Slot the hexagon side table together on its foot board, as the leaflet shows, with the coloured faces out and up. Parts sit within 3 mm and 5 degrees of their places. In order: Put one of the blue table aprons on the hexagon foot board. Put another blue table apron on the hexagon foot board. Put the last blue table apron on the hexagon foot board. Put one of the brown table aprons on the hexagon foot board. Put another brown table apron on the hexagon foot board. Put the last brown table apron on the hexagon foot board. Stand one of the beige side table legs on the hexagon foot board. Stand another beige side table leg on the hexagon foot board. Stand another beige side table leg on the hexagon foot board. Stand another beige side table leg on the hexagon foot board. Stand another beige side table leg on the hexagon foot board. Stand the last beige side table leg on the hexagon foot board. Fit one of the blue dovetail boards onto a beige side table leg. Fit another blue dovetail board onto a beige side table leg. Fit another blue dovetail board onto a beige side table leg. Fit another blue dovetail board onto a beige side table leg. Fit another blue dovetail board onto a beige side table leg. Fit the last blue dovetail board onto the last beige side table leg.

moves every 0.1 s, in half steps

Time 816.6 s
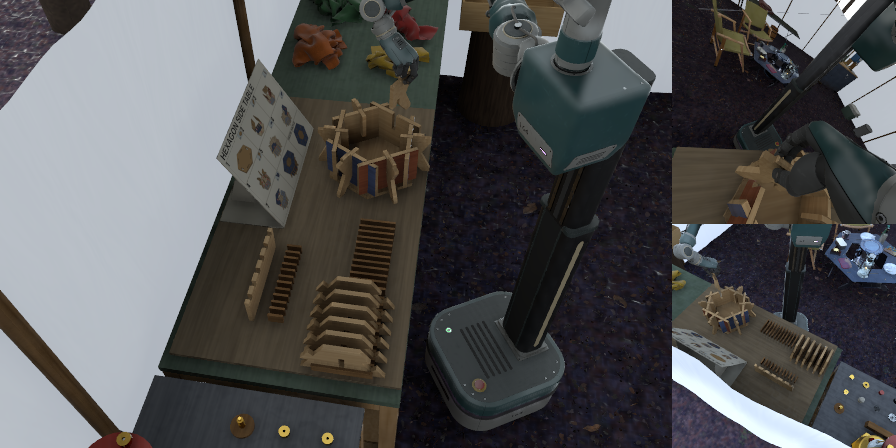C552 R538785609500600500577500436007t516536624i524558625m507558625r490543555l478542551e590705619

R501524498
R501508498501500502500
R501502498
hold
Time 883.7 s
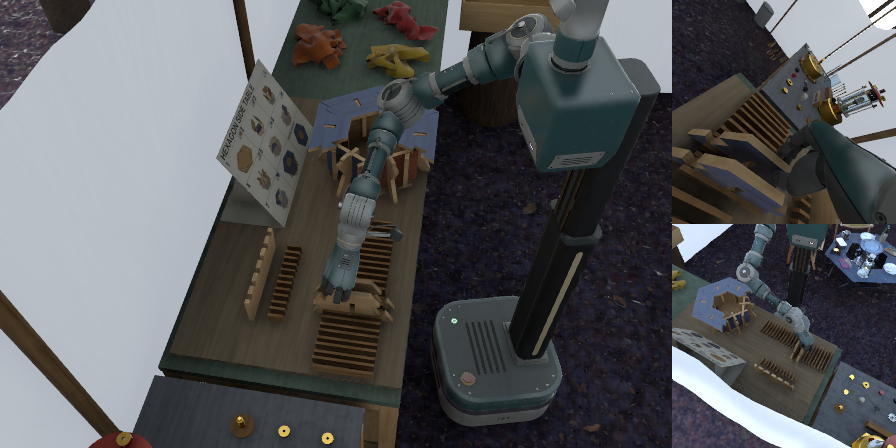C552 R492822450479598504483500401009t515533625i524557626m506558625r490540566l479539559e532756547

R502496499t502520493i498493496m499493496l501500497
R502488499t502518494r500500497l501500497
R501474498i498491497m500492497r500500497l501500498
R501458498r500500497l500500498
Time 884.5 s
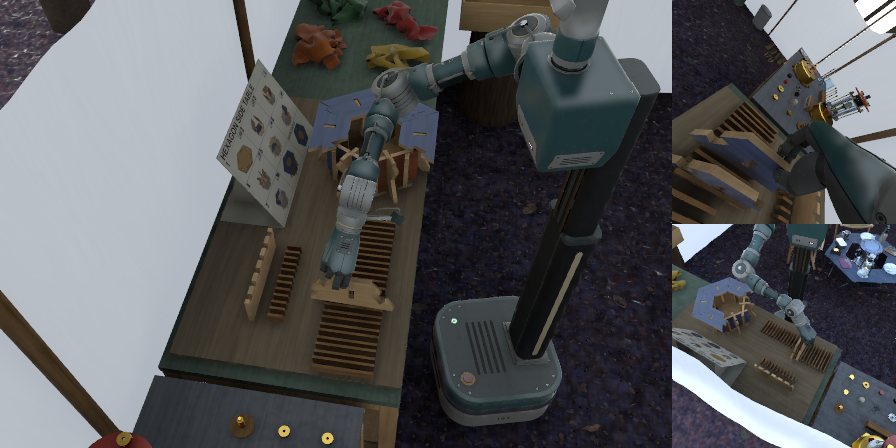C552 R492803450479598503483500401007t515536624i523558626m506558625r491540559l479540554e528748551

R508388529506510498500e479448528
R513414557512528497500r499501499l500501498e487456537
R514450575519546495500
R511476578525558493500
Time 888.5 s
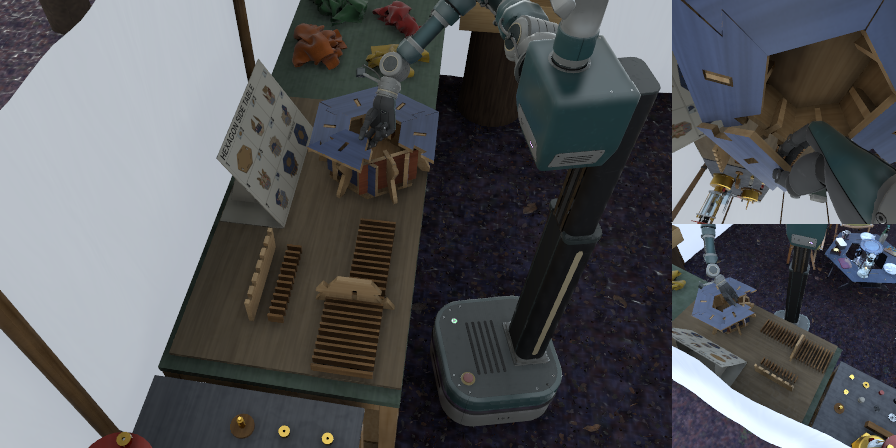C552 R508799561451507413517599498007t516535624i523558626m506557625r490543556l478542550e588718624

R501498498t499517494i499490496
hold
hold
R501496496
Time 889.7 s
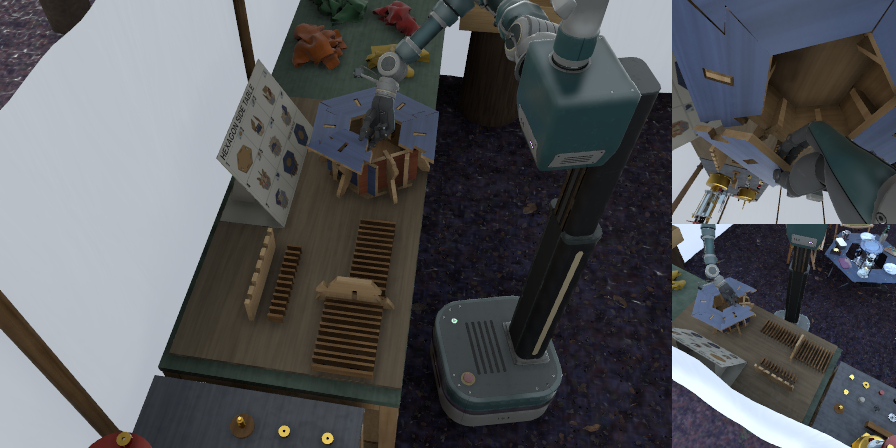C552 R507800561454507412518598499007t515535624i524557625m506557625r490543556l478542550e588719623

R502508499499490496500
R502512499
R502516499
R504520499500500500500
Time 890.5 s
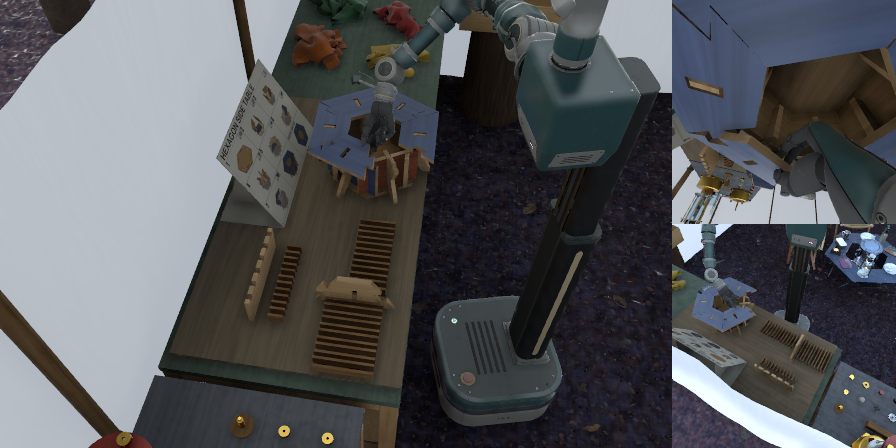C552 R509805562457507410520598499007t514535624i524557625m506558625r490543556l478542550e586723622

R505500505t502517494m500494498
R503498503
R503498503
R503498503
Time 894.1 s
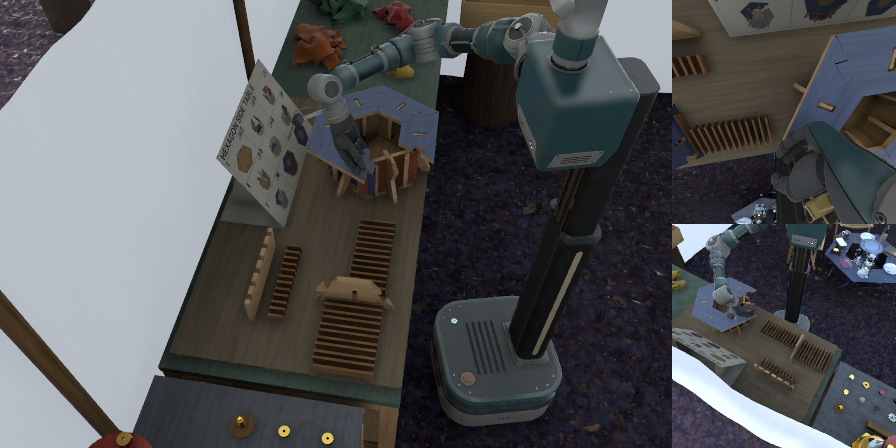C552 R505794529561544434485588545021t515529624i523565625m506565625r490540566l479539560e552745598

R487496419519428518500e412496412
R487496421516428521500
R489494422515428525500e432476423
R491494422512428528500e440466431
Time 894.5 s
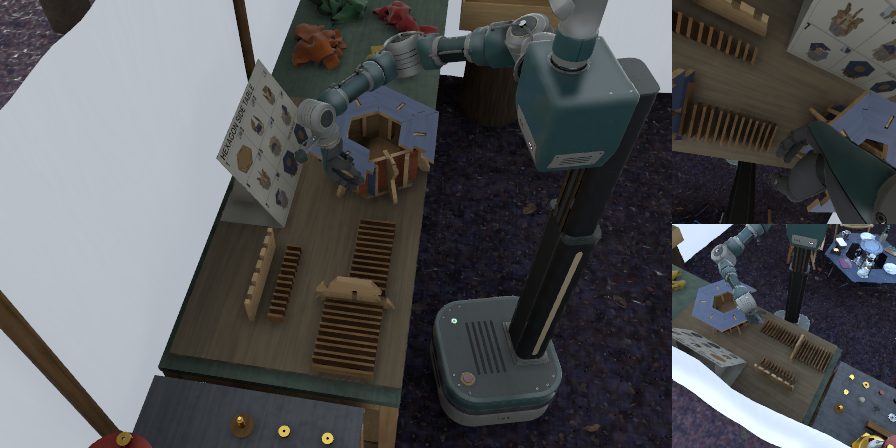C552 R502794515576560476451578538021t515529624i523565625m506565625r490540566l479539560e536744581

R494494423510428530500
R494496425507430533500
R496496422505430534500
R496496424501430535500
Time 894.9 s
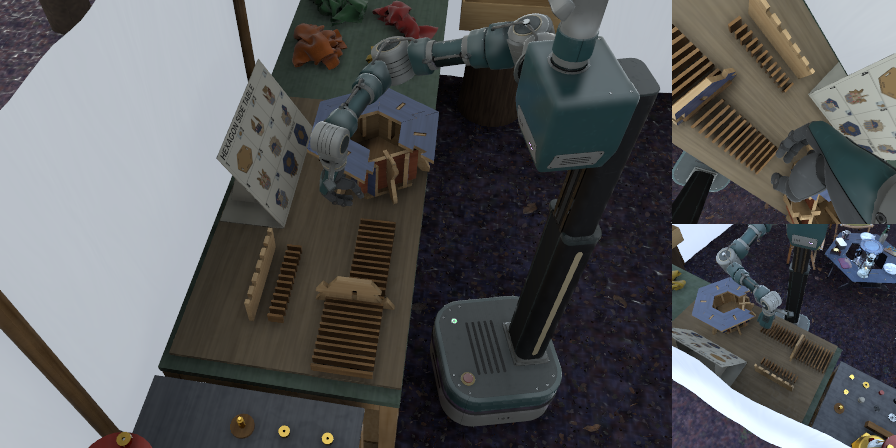C552 R500794502563576515423563509021t515529624i523565625m506565625r490540566l479539560e528739568

R498496424499430533500
R499496426496430532500
R499496426494430531500
R499498426489430530500
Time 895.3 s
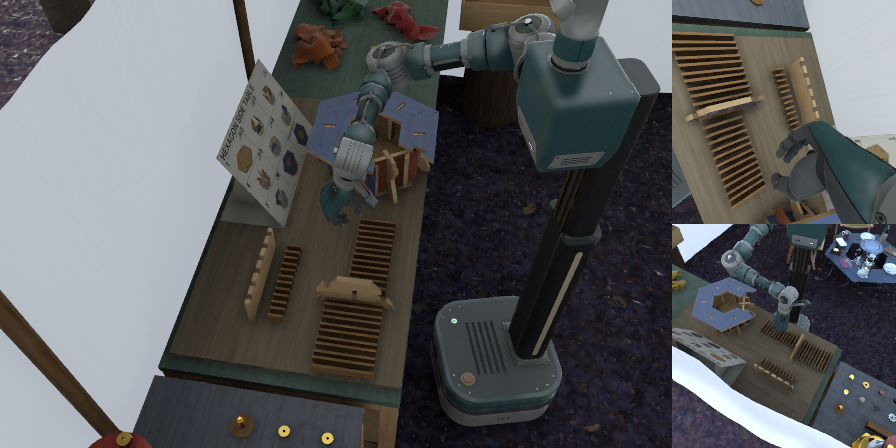C552 R498794488532588536417544466021t515529624i523565625m506565625r490540566l479539560e525737560

R499500426485430529500
R498504424481430528500
R496510424478432525500
R494522425475432521500
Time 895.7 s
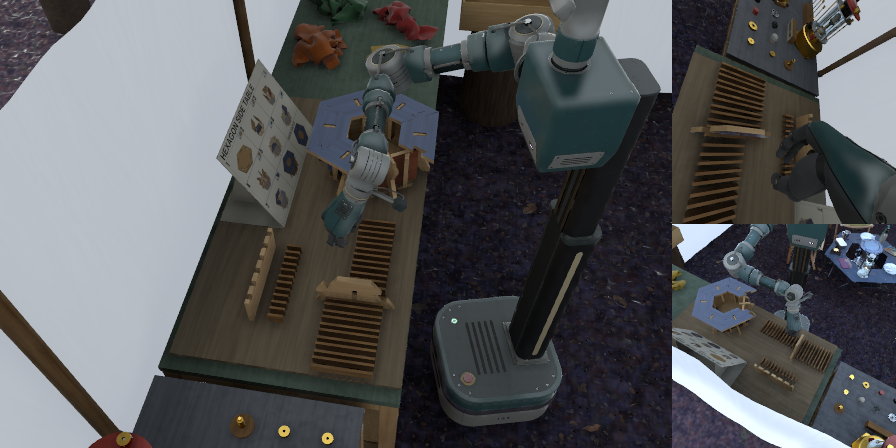C552 R496795473499595531438523425021t515529624i523565625m506565625r490540566l479539560e524739558

R493536427474430517500
R494556438473432514500
R495572452472438512500
R497570474479458508500e515526508
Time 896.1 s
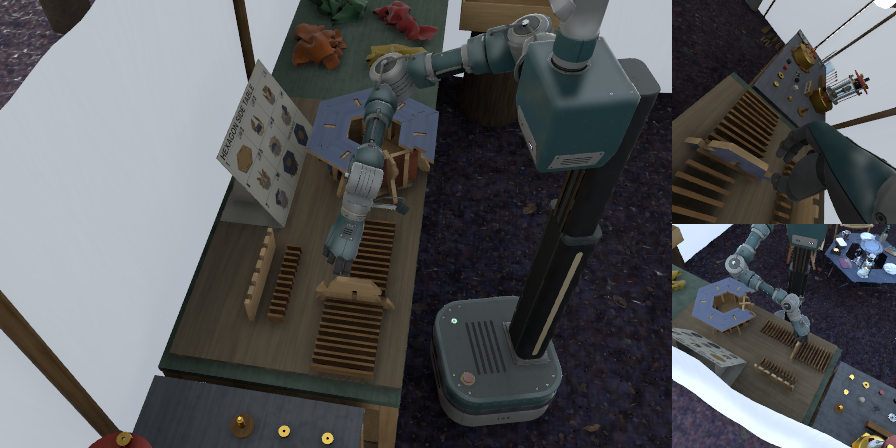C552 R494807460480598508477504403021t515529624i523565625m506565625r490540566l479539560e527745558

R499554490486478504500
R502530499494492500500
hold
hold
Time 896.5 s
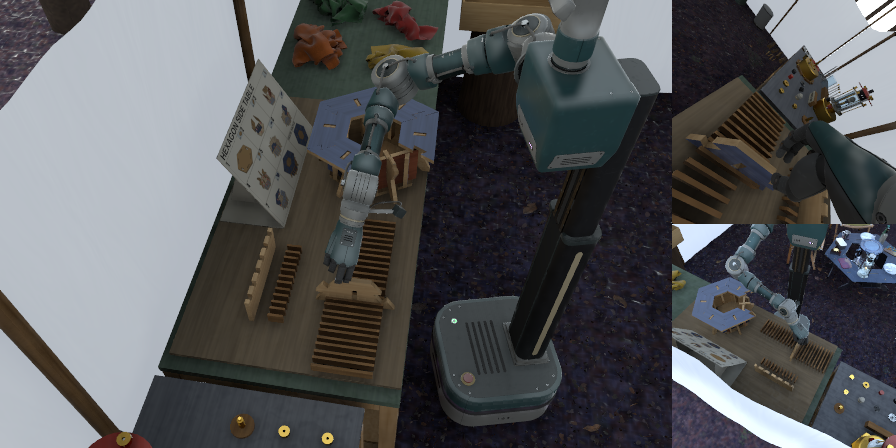C552 R493812460479598503483500401021t515529624i523565625m506565625r490540566l479539560e528747559

hold
R501500498
R501502498
R503508497
R506518498500498500500
R508530498
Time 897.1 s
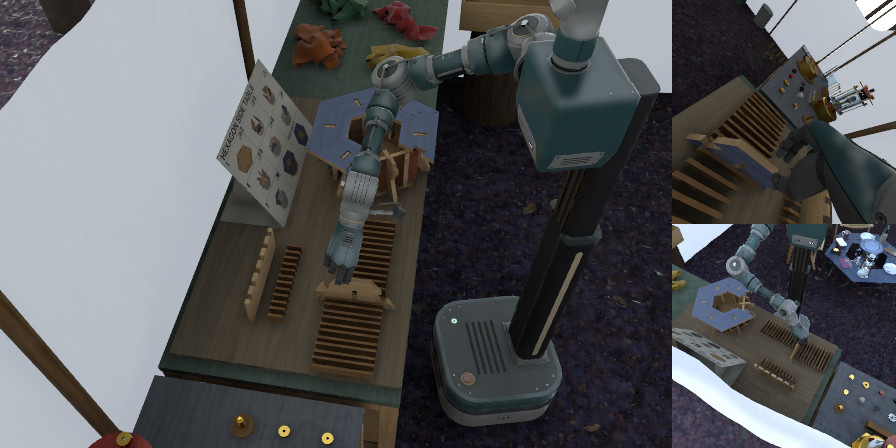C552 R494814460479598503483500401021t515529624i523565625m506565625r490540566l479539560e529748559

R506536498
R503534497502500499500
R501524498t500505500i500497500m500495500
R503514497
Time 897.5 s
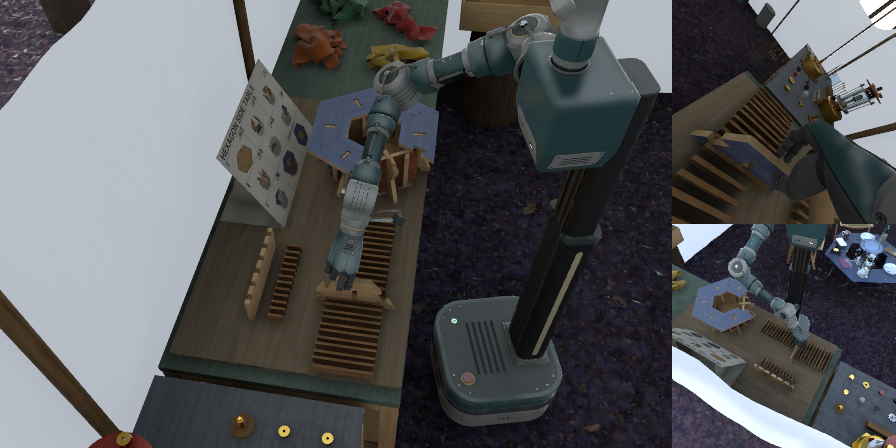C552 R494820459480598504483500401019t515530624i523564625m506564625r490540566l479539560e530751557

R504506499i500497500m500495500
Rt500504500i500497500m500495500
Rt500504500i500497500m500495500
Rt500499500i500496501m500499500
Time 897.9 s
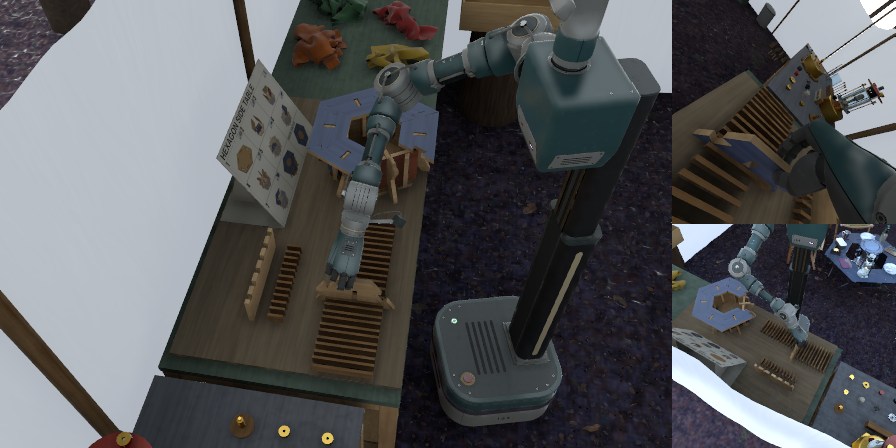C552 R494821460480598504483500401010t515534625i523560625m506558626r490540566l479539560e530751557

R501500498i500496500m500500499
Ri500495500
Rt500504499i500498499m500498499
Rt501512497i499496498m500495498r500501499l500501498
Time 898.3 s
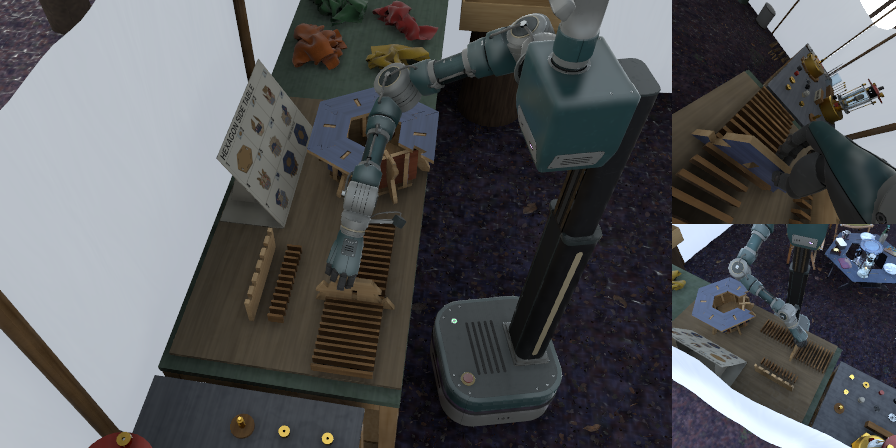C552 R494821459480598504483500401010t515532625i524557626m506558625r490540566l479539560e530751557

Rt502518494i499494497m500492497r500500497l501500497
Rt502518494i499492497m500492497l501500497
Rr500500497l501501497
Ri498492497m499492496r500500497l501500497
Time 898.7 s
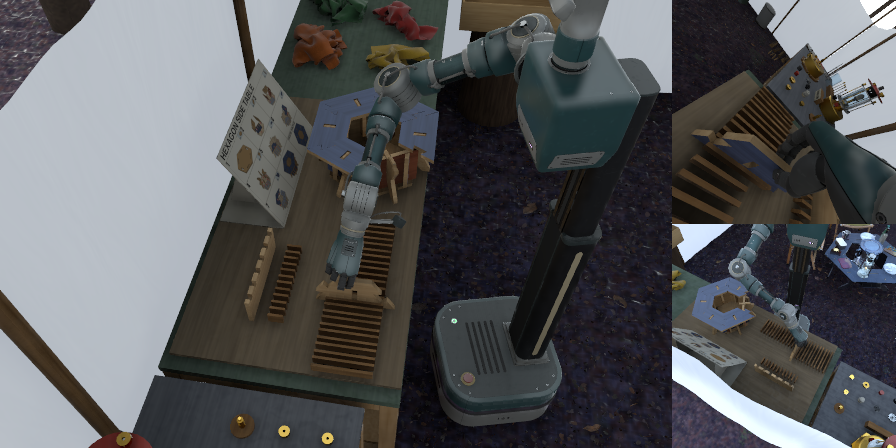C552 R494821459480598504483500401007t515535624i524557625m507557625r490540563l479539556e530751557

Rr500500497l500500498
Rr500500497l500500498
hold
Rr500501498l500501498
R504498499
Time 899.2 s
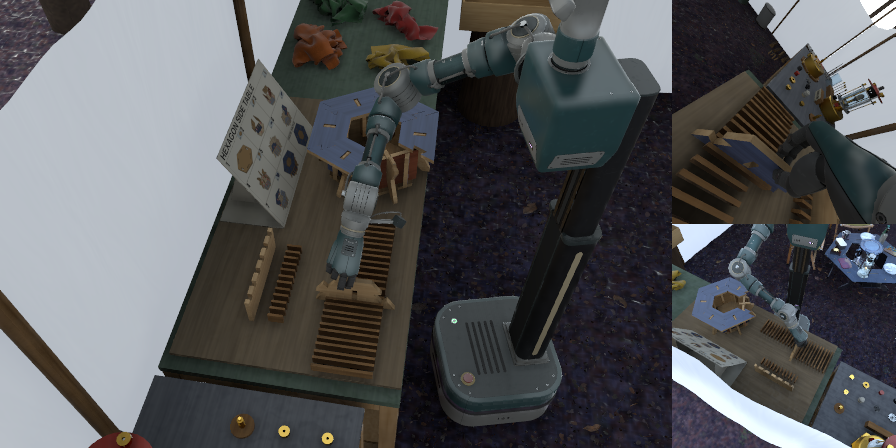C552 R494821459480598504483500401007t515535624i523557625m506557625r491540559l479540553e530751557

hold
Rr499501498l500501499
hold
hold
R502492499r500502499l500501499
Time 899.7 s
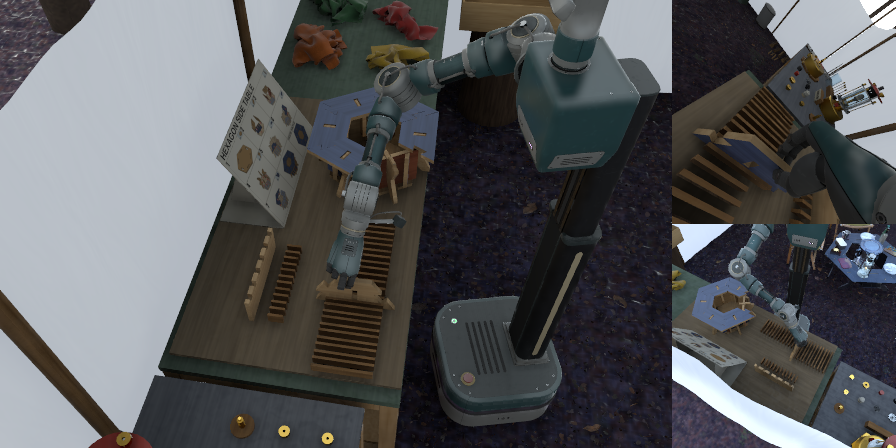C552 R494821460480598504483500401007t515535624i523557625m506557625r490541556l478541551e530751557

R504482499
R501464498
R503448497
R501420498
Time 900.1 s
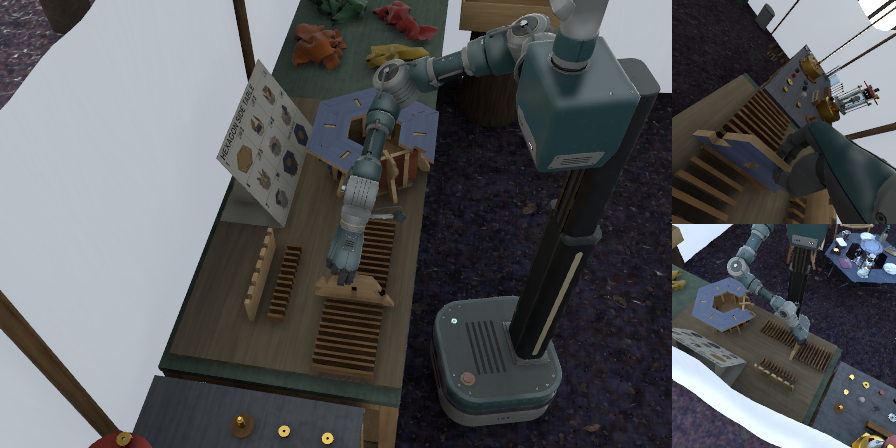C552 R494815459480598504483500401007t515535624i523557625m506557625r490543556l478542551e529749558

R504398501e480448518
R506378509e478436525
R512376522502502499500
R522402552512520497500
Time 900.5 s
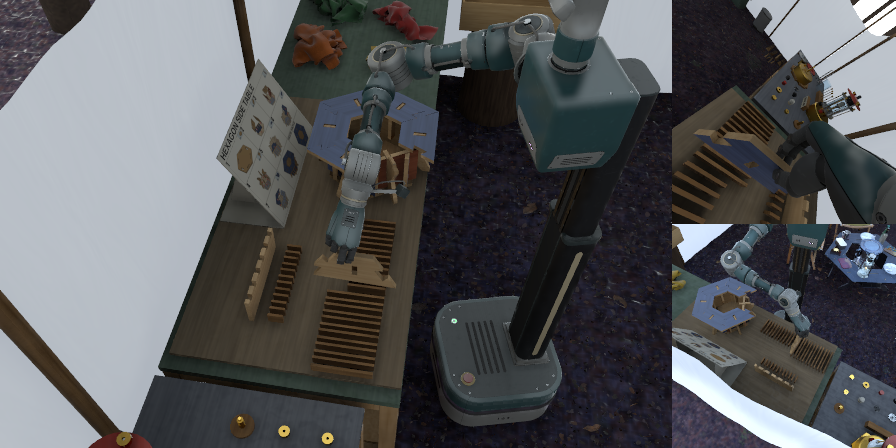C552 R495793462480598504483500401007t515535624i523557625m506556625r490543556l478542551e525738563

R531438579524540496500
R536474590533556491500
R532492587538562488500
R528504580539566483500
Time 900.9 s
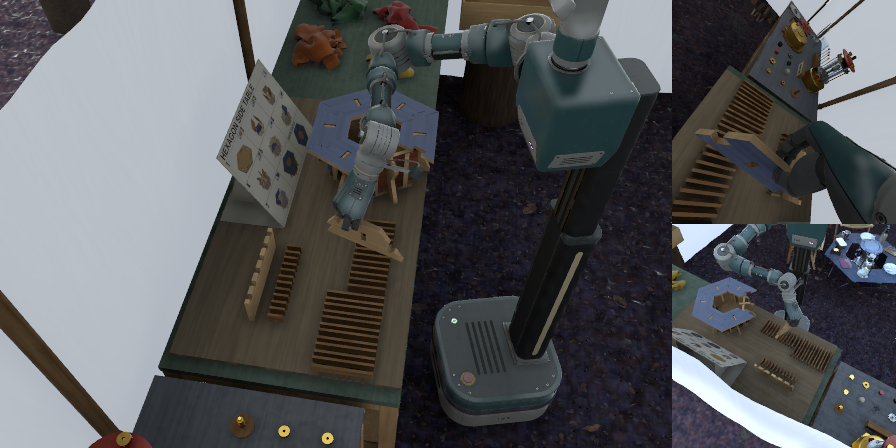C552 R501785480490596528452520414007t515535624i523557625m506556625r490543556l478542551e525731569

R526506574536566480500e491482488
R523506570533566475500
R519504571532566471500
R519506571529566468500
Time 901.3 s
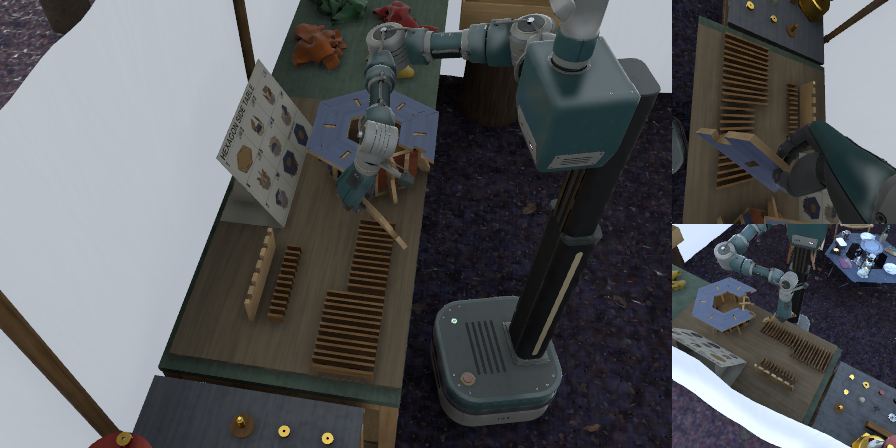C552 R507785495522586546426546450007t516535624i523557625m506556625r490543556l478542551e524729568

R519506571524566467500
R519508571519566464500e508496523
R517506572514566461500e507472533
R518506574510566460500e512470544
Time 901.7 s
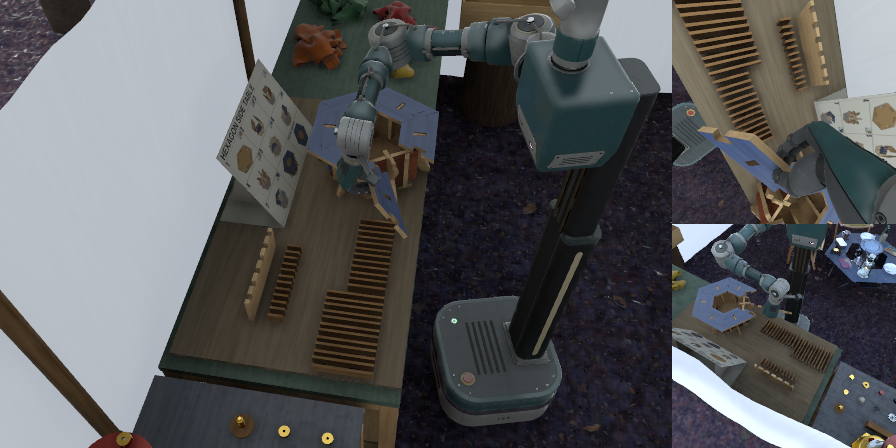C552 R512786510561569538427568492007t516535624i523557625m506556624r490543556l478542551e526728572

R520504573506566461500e523488554
R522506575502566462500e535508563
R523504577496566462500e546514571
R526506580492566463500
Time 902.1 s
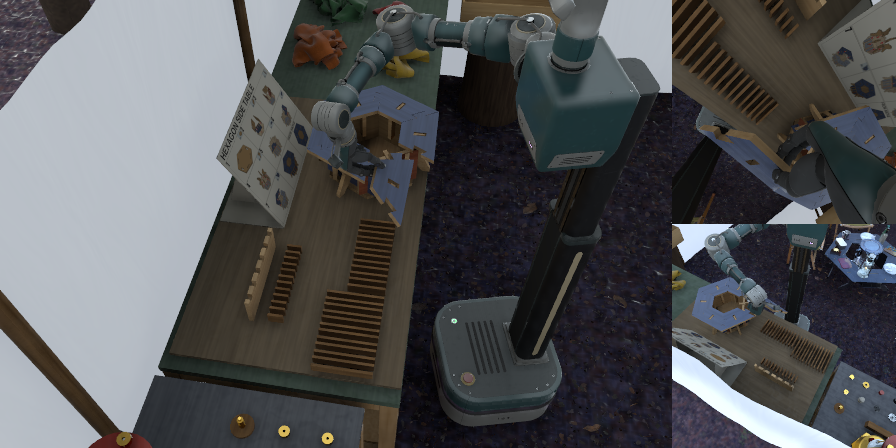C552 R516786524587549504452585522007t516534624i523557625m506556624r490543556l478542551e532727585

R526506582488566464500
R529506585485566467500t500517494
R532506587480566470500
R537506592476566473500
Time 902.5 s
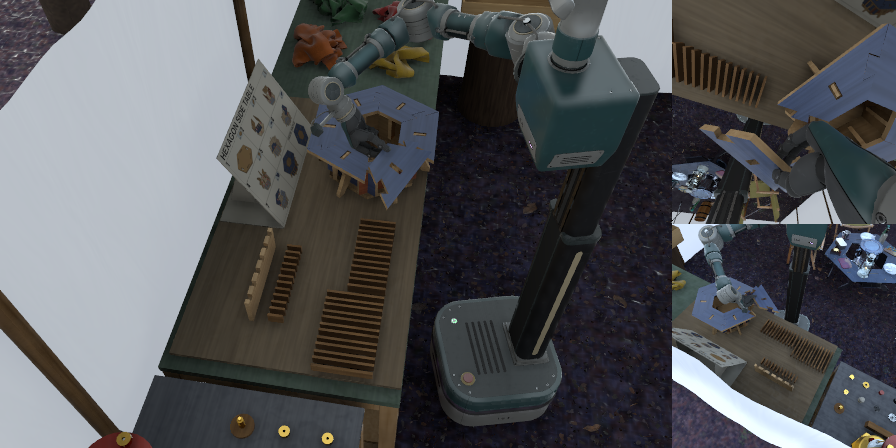C552 R522786539587525458486595528007t516534624i523557625m506556624r490543556l478542551e548729602

R540510595477568477500
R544518602481568484500
R543532600487566491500
R535546576493546496500
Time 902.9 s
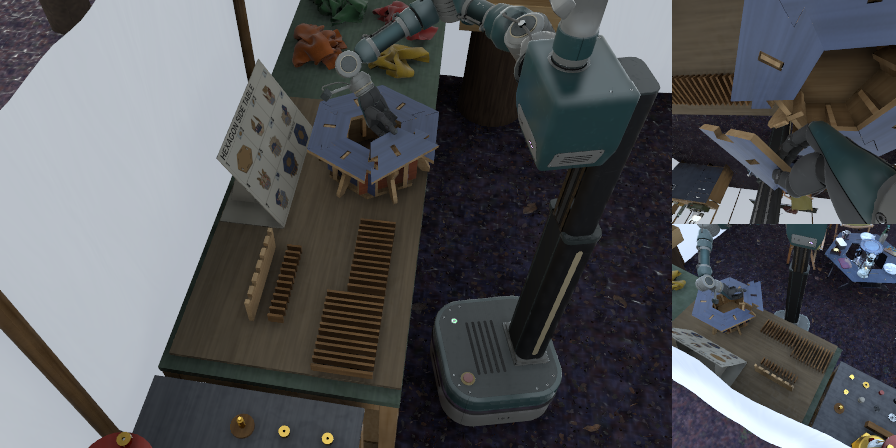C552 R529790558560508420507598516007t516534624i523557625m506556624r490543556l478542551e570725617

R520554542498524499500
R507544512500508500500
R502528501
hold
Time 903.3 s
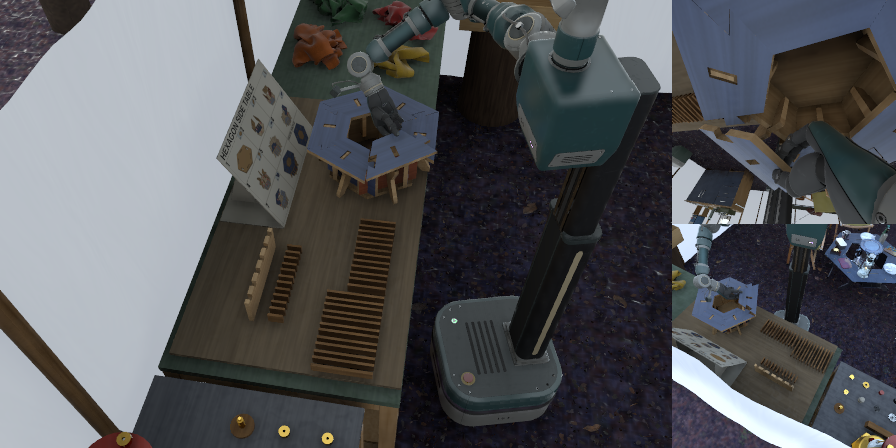C552 R530798564550507414510599513007t516534624i523557625m506556624r490543556l478542551e573726618

hold
hold
hold
hold
hold
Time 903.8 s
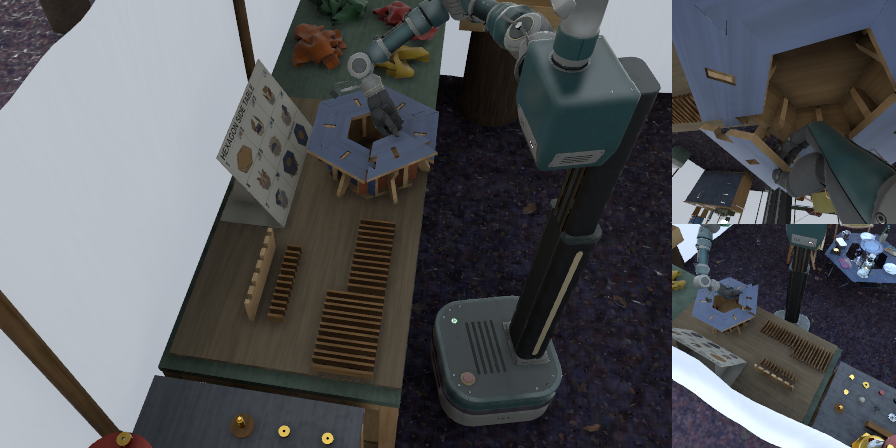C552 R531799564551507414510599514007t516534624i523557625m506556624r490543556l478542551e573726618

R500506500495498503500
R496514501493496506500
R498520501495496505500t499517494i499493498
R499520498
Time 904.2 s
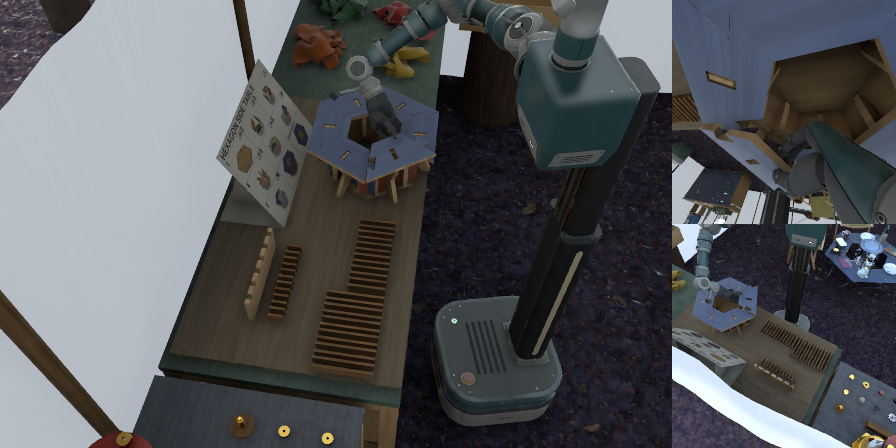C552 R530802564552506415507599511007t515535624i524557625m506556624r490543556l478542551e572728618

R502520499
R502518499
R503512503
R502508508
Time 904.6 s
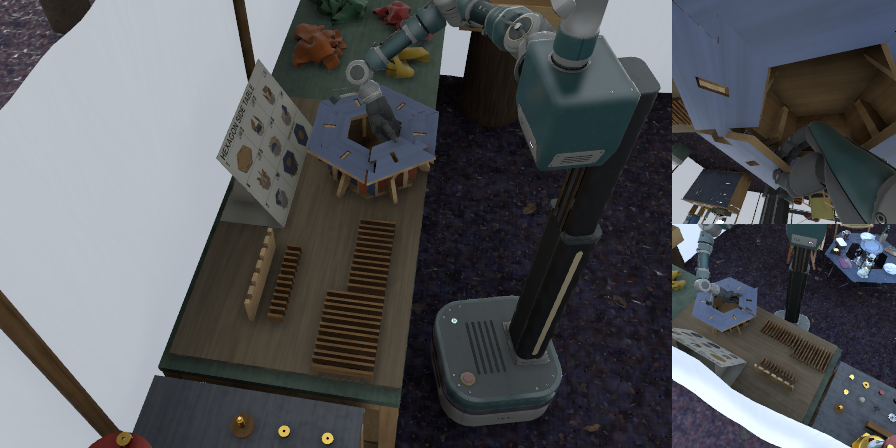C552 R530805565552506415507599511007t515535624i524557625m506556624r490543556l478542551e571730617

R498502509
R497500505
R496498501
R498498501
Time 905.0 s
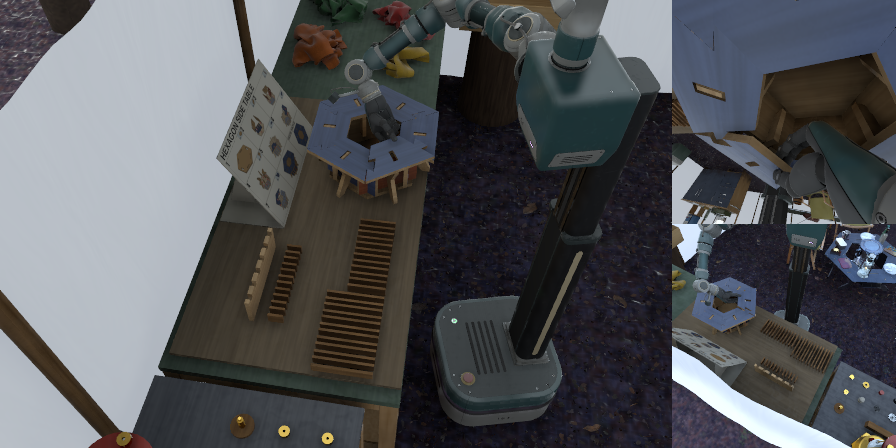C552 R529805566552506415507599511007t515535624i524557625m506557624r490543556l478542551e571730616

R498498501
R499500502498500501500
R500506500494500502500
R503512497488500503500
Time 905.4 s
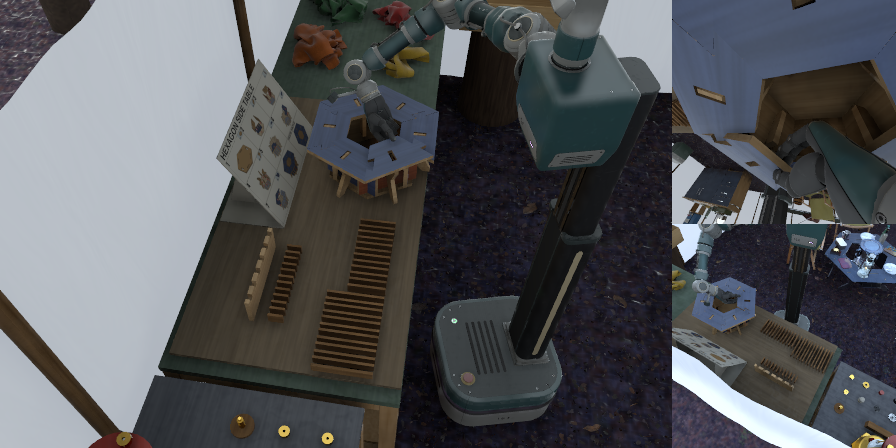C552 R528806567552504415506599509007t515535624i524557625m506556624r490543556l478542551e570731616

R509512494490502509500
R510508491495504514500
R509502494500504515500
R505500495501500510500
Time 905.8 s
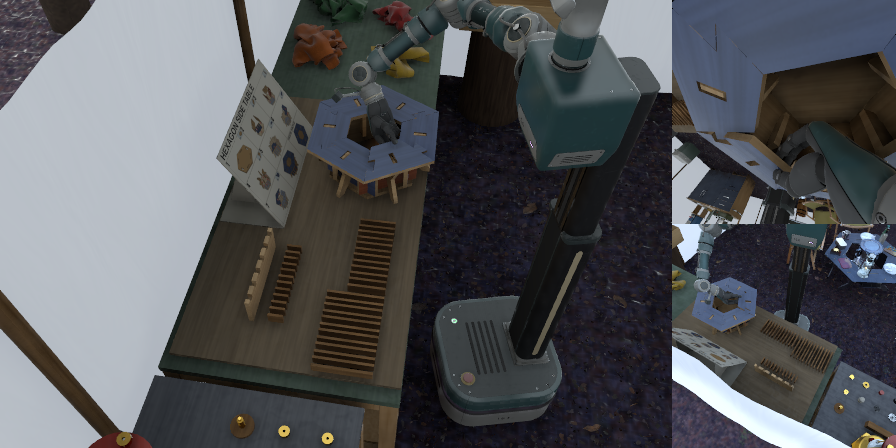C552 R529808566550505414498600505007t515535624i524557625m506556624r490543556l478542551e572731617

R502500499502498506500
R498500501501496504500
R498500501501494504500
R498500501
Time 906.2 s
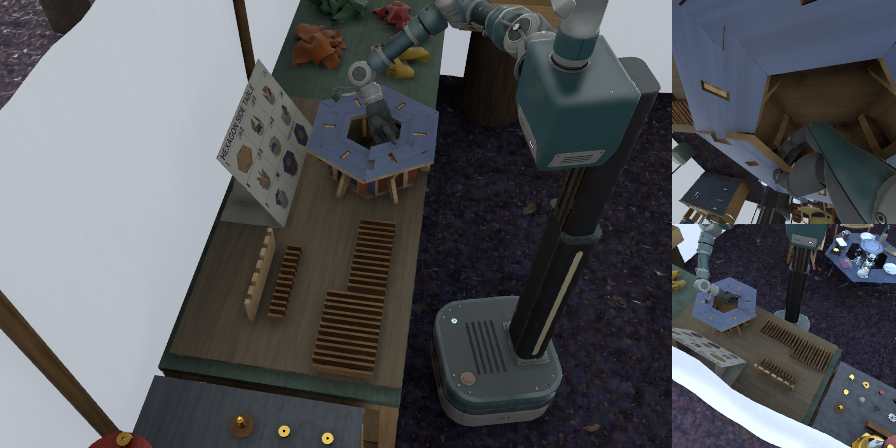C552 R529808566553507416495600506007t515535624i524557625m506556624r490543556l478542551e572731617

R502500499499498502500
R503502497496502501500
R507504496494504502500
R507506496494506502500
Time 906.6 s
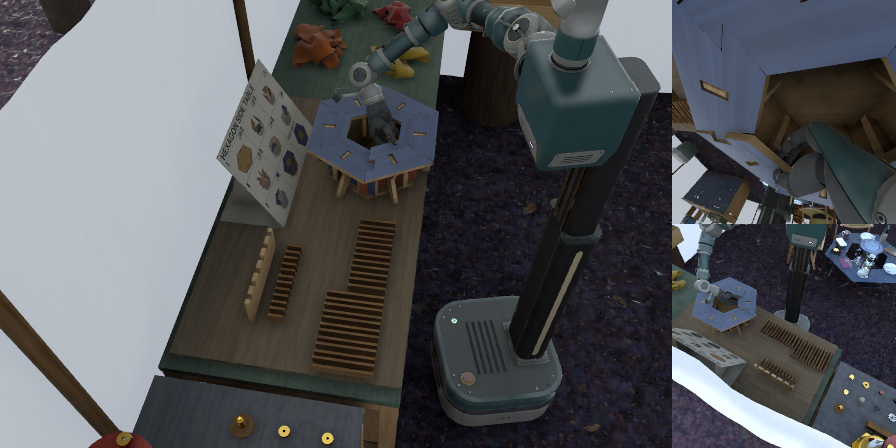C552 R529809566552506415494600503007t515535624i524557625m506556624r490543556l478542551e572732616

R503506497492502500500
R499510498487498497500
R497512497486496495500t501517494
R499510496487498497500
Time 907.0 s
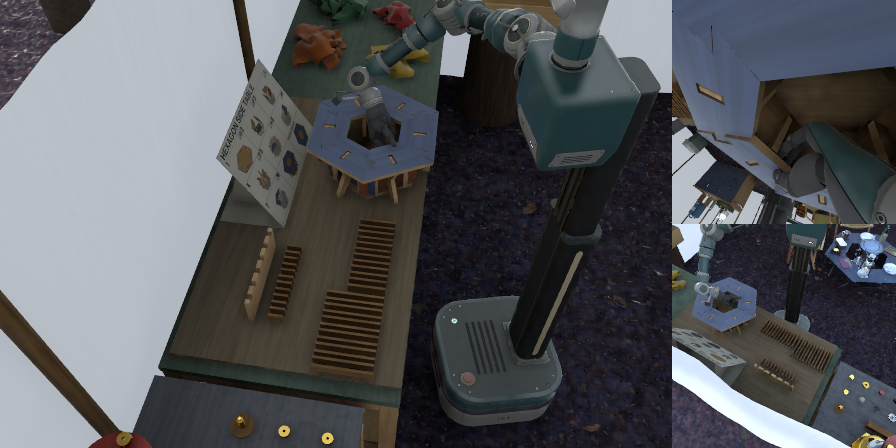C552 R529811566552498415496600495007t515535624i524557625m506556624r490543556l478542551e571735615

R501506498489498497500
R503506497489500497500
hold
hold
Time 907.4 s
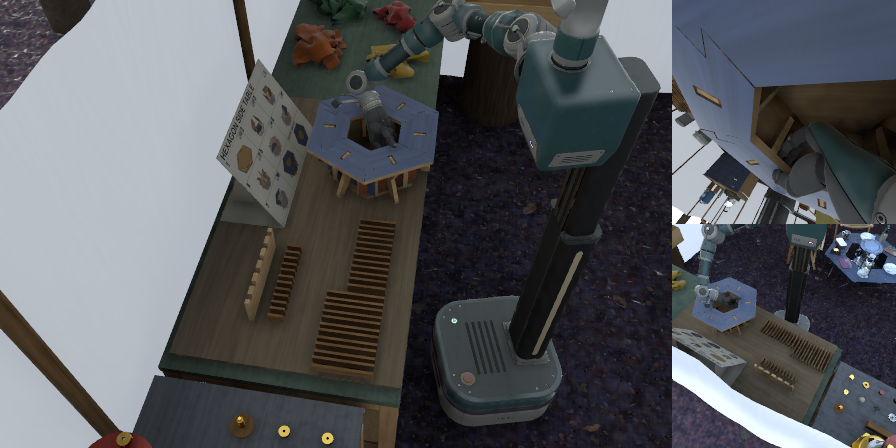C552 R529812566552492415498599489007t515534624i524557625m506556624r490543556l478542551e569739613

R501500498
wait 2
Rt500509498i499496499m500497499
Rt500501500i500500501m500499500
R501498504505500503500t500499500i500501500m500501500
